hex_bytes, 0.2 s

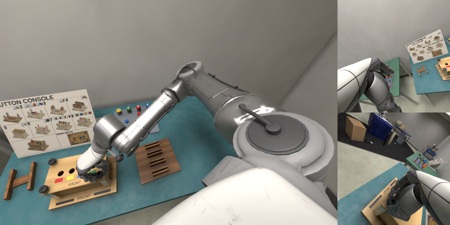R -271 571 202, 0 100 0, -87 0 -49, 18, tips 16 32 134, 26 67 135, 6 67 135, -11 47 60. L -609 137 -159, 0 100 0, 62 0 -79, 104, tips 9 10 133, 25 -112 135, 7 -113 135, -11 -113 131. Base. Head -38 47. Camera 1517, 0 73 68, 100 0 0

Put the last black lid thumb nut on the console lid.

801806837800800800F76800800800800800800800800800800800800800800800800800800000800800800800800800800800800800800800800800800800800
